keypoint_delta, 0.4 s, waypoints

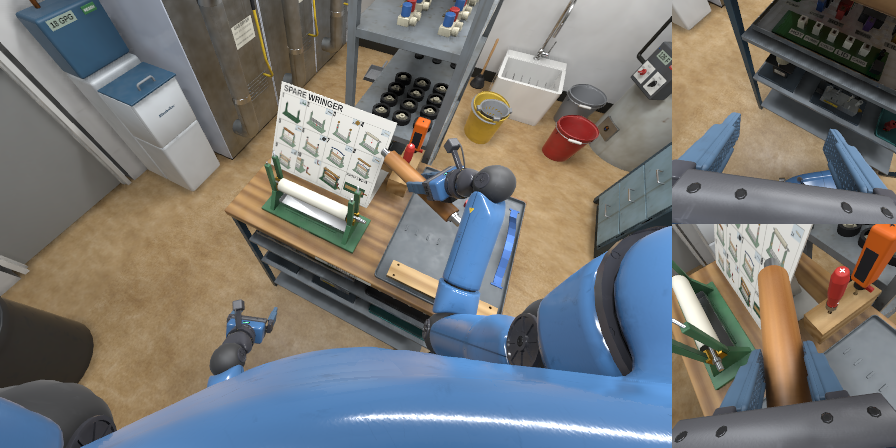R 226 591 480, -40 70 59, 83 -1 56, 44. L -239 860 202, 2 74 67, 99 8 -11, 94. Base. Camera 1682, 0 86 51, 100 0 0

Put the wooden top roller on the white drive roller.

R371470536480499459442499472 L500500500 B500500500
